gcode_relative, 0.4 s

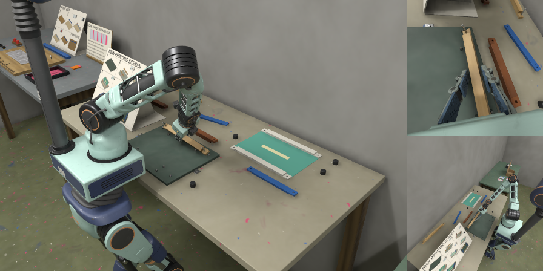R 397 62 45, 32 58 -75, 93 -4 37, 34. Base. Camera -432 -1036 879, 56 65 -52, 74 -67 -4

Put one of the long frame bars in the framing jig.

G91 G1 X0.1 Y0.0 Z-0.3 A0.0 B0.0 C0.0 S0.0
